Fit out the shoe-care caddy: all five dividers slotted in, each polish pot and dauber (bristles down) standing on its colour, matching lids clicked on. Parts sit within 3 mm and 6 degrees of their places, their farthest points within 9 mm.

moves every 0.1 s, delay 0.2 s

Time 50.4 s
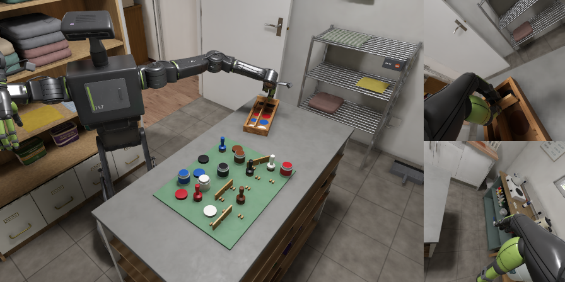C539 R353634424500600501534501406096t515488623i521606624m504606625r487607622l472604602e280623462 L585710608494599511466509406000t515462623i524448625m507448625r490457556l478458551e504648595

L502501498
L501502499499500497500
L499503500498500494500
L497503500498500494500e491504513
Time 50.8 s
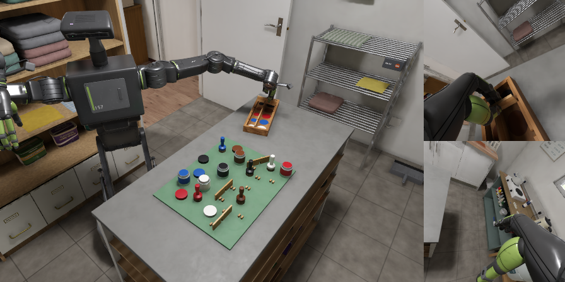C539 R353634424500600501534501406096t515488623i521606624m504606625r487607622l472604602e280623462 L585711608495599511466509406000t515462623i524448625m507448625r490457556l478458551e505648594

L497503500498500495500
hold
hold
L499499499
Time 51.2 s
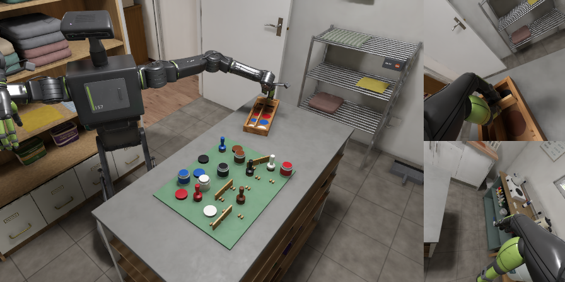C539 R353634424500600501534501406096t515488623i521606624m504606625r487607622l472604602e280623462 L585713609502600508467509406000t515462623i524448625m507448625r490457556l478458551e502649598

hold
L499499499
L498501499499500498500
L498504500498499497500
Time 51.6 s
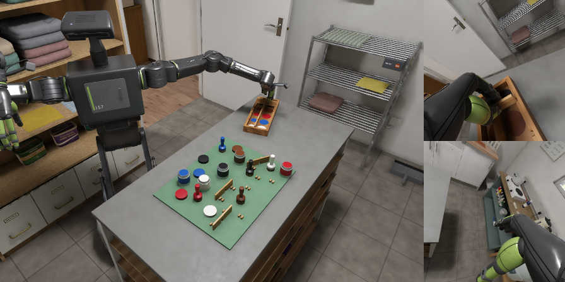C539 R353634424500600501534501406096t515488623i521606624m504606625r487607622l472604602e280623462 L585713608502600508467509406000t515462623i524448625m507448625r490457556l478458551e501649599

L498505500
L498506500
L499507500
L499507499500499501500
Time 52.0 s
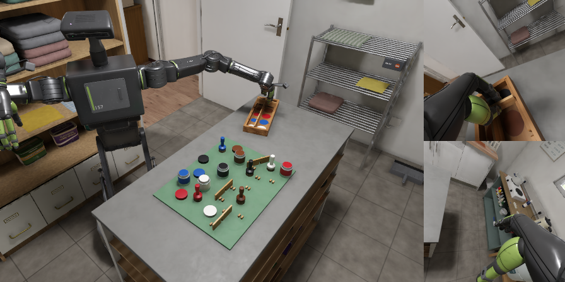C539 R353634424500600501534501406096t515488623i521606624m504606625r487607622l472604602e280623462 L584714608505600507468508406000t515462623i524448625m507448625r490457556l478458551e501649600

L499507499
L499507499500500501500
L499507500
L500508499500500501500
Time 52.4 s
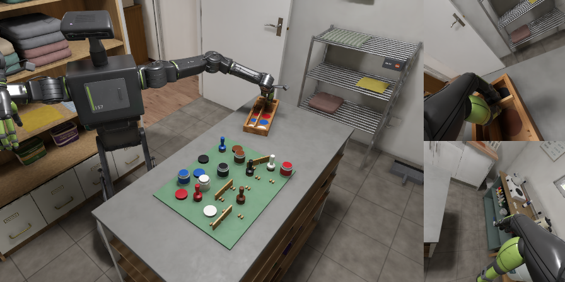C539 R353634424500600501534501406096t515488623i521606624m504606625r487607622l472604602e280623462 L584717608504600507469508405000t514462623i524448625m507448625r490457556l478458551e502650598

L500508499
hold
hold
L500502499t504471486i496514494m498516491
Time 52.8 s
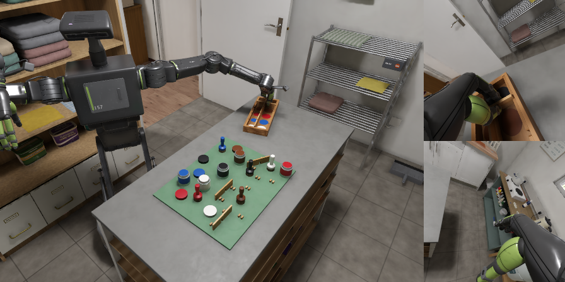C539 R352634424500600501534501406096t515488623i521606624m504606625r487607622l472604602e280623462 L584717609503600507469508405000t514462623i524448625m507448625r490457556l478458551e502650597

L499499500t502487496i498506498m499507497
L499498500t500501500i500499500m500499500
L499497499t500503500i500497500m501497500
L498491499t500504500i500495500m500496500
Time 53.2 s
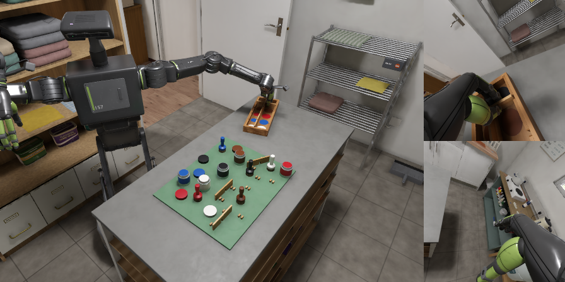C539 R353634424500600501534501406096t515488623i521606624m504606625r487607622l472604602e280623462 L584717609503600507468507405000t514463624i525448625m506447625r490457556l478458551e502650598

L498485498501501500500t500513500i500485500m500485499r500502504l500501503
L495477489500507500500t500511501i500485500m500486500
L492473476500514500500t501507500i499489500m500490500r500502507l501502506
L489478464500521499500i499497500r500500504l500501503
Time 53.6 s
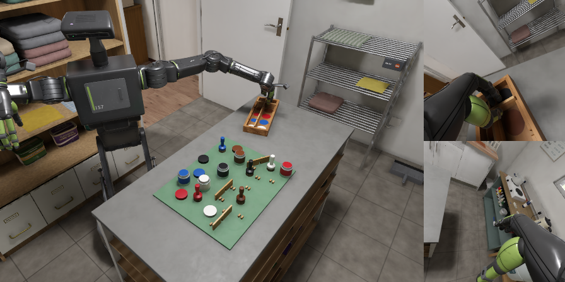C539 R353634424500600501534501406096t515488623i521606624m504606625r487607622l472604602e280623462 L584713607503600507467508406018t514471624i525438625m507438625r490458557l478459552e501649599

L487488453500527499500r500500504l500500503
L485495448500529500500r500500502l500500502e487500513
L485499447500530500500r500500502e490502510
L485500448500530500500r500500502
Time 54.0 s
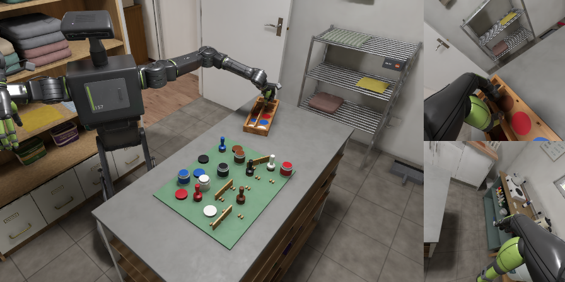C539 R353634424500600501534501406096t515488623i521606624m504606625r487607622l472604602e280623462 L579706591506600506437508423028t515475624i524432625m507431625r490459563l478460557e495646607

L485499448500530500500l501500501
L485499449499530501500r500501501
L485499448499530501500r500501501
L485499448499530500500l500501501
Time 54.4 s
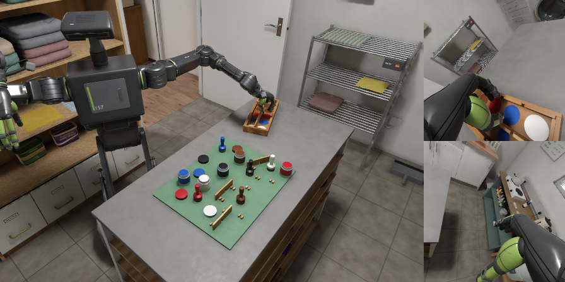C539 R353634424500600501534501406096t515488623i521606624m504606625r487607622l472604602e280623462 L573706568508600503409509459028t515475624i524432625m507431625r490459565l478460558e492646610

L485499448500530500500e505502496
L485499448500530500500e506503494
L485499448499530500500
L485499449500530500500
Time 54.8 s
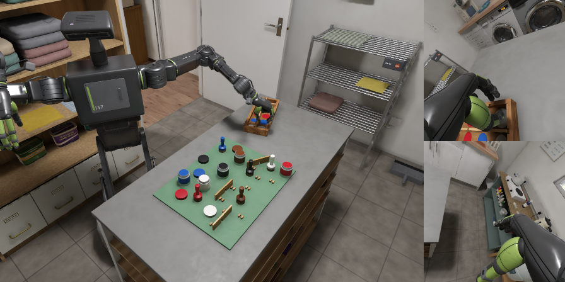C539 R353634424500600501534501406096t515488623i521606624m504606625r487607622l472604602e280623462 L566706545508600500400508503028t515475624i524432625m507431625r490460566l479461559e493646609

L486499449500530500500
L486499448499530500500
L486500449499530500500
L485501449500530500500e518504476
